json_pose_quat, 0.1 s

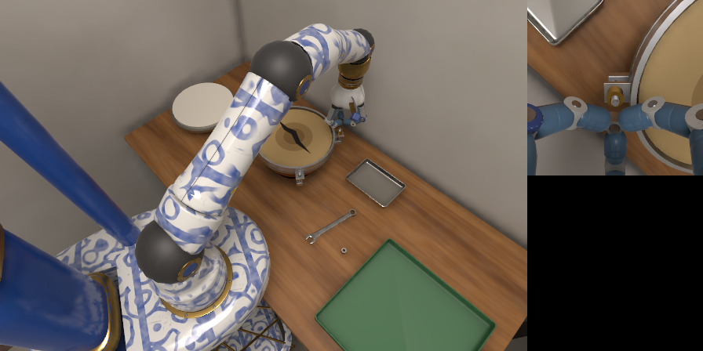R 564 292 924, -1 0 -100, -68 73 1, 9, tips 0 -13 132, 11 6 132, -11 7 132. Base. Camera 172 -254 1642, 14 54 -83, 93 -35 -7
{"arm": {"position": [0.564, 0.292, 0.924], "rotation": [0.005, 0.368, -0.930, -0.004], "gripper": 0.009, "thumb": [0.000, -0.013, 0.132], "index": [0.011, 0.006, 0.132], "middle": [-0.011, 0.007, 0.132]}, "base": [0.000, 0.000, 0.000]}

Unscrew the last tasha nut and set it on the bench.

{"arm": {"position": [0.543, 0.305, 0.952], "gripper": 0.000, "thumb": [0.000, -0.009, 0.130], "index": [0.006, 0.004, 0.129], "middle": [-0.007, 0.004, 0.130]}}
